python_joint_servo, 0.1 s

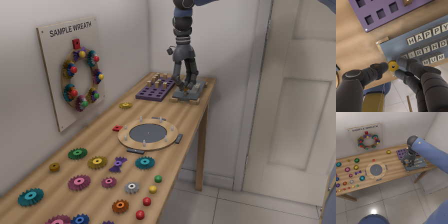R joints 125 44 -132 100 -73 25 -122, 758 -379 77, -9 2 -100, -16 -99 -1, 15, tips 0 -19 176, 15 19 178, -15 17 178. Torso joints 509. Base. Camera 218 540 478, 51 -74 -45, -83 -56 0
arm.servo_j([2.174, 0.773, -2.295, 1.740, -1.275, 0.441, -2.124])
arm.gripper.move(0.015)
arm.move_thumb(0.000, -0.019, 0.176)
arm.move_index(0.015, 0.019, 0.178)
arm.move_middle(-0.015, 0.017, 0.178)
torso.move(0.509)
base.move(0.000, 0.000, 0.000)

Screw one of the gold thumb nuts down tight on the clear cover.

arm.servo_j([2.145, 0.815, -2.238, 1.741, -1.291, 0.425, -1.730])
arm.gripper.move(0.001)
arm.move_thumb(0.000, -0.011, 0.174)
arm.move_index(0.015, 0.011, 0.175)
arm.move_middle(-0.015, 0.012, 0.176)
